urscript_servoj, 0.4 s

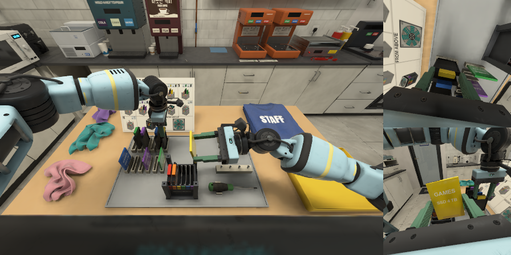R joints 62 49 -69 119 -53 28 -74, 371 -17 229, 1 99 -17, 99 2 16, 69. L joints 107 22 -109 77 -81 75 -37, 539 131 139, 0 1 -100, -100 0 0, 58. Torso joints 502. Base. Head 0 46. Camera 115 0 588, 69 0 -72, 0 -100 0
servoj([1.0827, 0.8613, -1.2000, 2.0732, -0.9303, 0.4921, -1.2908]) # right
rq_move(95) # right
servoj([1.8660, 0.3807, -1.9081, 1.3428, -1.4132, 1.3056, -0.6454]) # left
rq_move(120) # left
set_torso([0.502])
set_base([0.000, 0.000, 0.0000])
set_head([0.0017, 0.8031])

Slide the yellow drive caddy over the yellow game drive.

rq_move(117) # right
servoj([1.8450, 0.3792, -1.9113, 1.3377, -1.4248, 1.2826, -0.6452]) # left
set_head([0.0035, 0.8026])
